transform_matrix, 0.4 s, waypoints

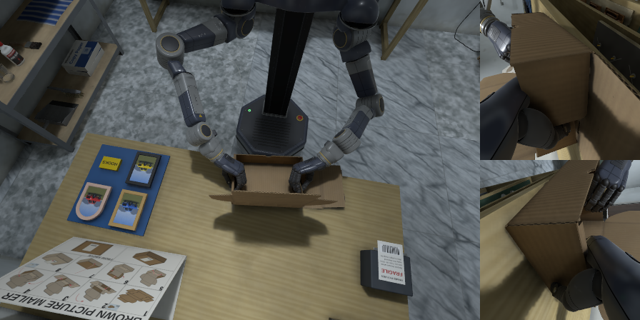R 661 -120 828, 61 8 -79, -13 99 0, 5, tips 14 39 123, 21 58 124, 4 59 124, -12 59 122, -28 60 109. L 632 121 830, 79 -1 -61, 1 100 0, 0, tips 15 -39 124, 21 -53 125, 5 -52 124, -12 -49 121, -28 -51 109. Base. Camera 898 -29 1668, -38 -9 -92, -19 98 -2
right matrix: -0.780 -0.129 0.612 0.661 -0.103 0.992 0.078 -0.120 -0.617 -0.002 -0.787 0.828; gripper: 0.005; thumb: 0.014 0.039 0.123; index: 0.021 0.058 0.124; middle: 0.004 0.059 0.124; ring: -0.012 0.059 0.122; little: -0.028 0.060 0.109
left matrix: -0.613 0.012 0.790 0.632 0.007 1.000 -0.011 0.121 -0.790 -0.001 -0.613 0.830; gripper: 0.000; thumb: 0.015 -0.039 0.124; index: 0.021 -0.053 0.125; middle: 0.005 -0.052 0.124; ring: -0.012 -0.049 0.121; little: -0.028 -0.051 0.109
base: 0.000 0.000 0.000

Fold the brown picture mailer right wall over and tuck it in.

right matrix: -0.679 -0.128 0.723 0.664 -0.086 0.992 0.095 -0.120 -0.729 0.002 -0.685 0.824; gripper: 0.000; thumb: 0.017 0.049 0.120; index: 0.021 0.054 0.123; middle: 0.004 0.057 0.123; ring: -0.012 0.055 0.120; little: -0.028 0.061 0.109
left matrix: -0.600 0.021 0.800 0.632 0.010 1.000 -0.019 0.121 -0.800 -0.003 -0.600 0.826; thumb: 0.015 -0.051 0.120; index: 0.020 -0.047 0.123; middle: 0.005 -0.049 0.123; ring: -0.012 -0.046 0.120; little: -0.028 -0.052 0.109
base: 0.000 0.000 0.001
